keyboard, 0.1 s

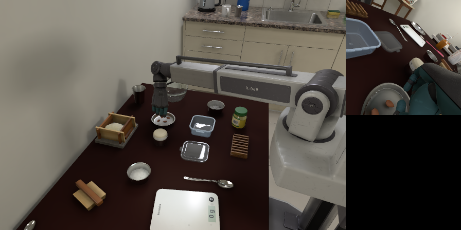R -44 721 995, -1 100 -1, 5 -1 -100, 6, tips 17 30 104, 18 66 105, 6 37 87, -8 31 78, -18 33 70. Base. Camera 768, 0 58 81, 100 0 0

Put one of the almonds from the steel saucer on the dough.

> f1
